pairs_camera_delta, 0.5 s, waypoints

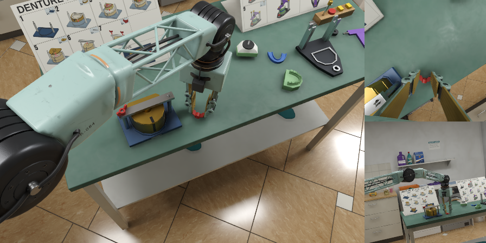R 56 -44 948, -1 49 87, 94 29 -15, 38. Camera 832, 1 -49 -87

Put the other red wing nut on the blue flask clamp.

position x=-13 y=-54 z=-101 rotation rx=+15.7 ry=-2.0 rz=-11.6 grip=-9
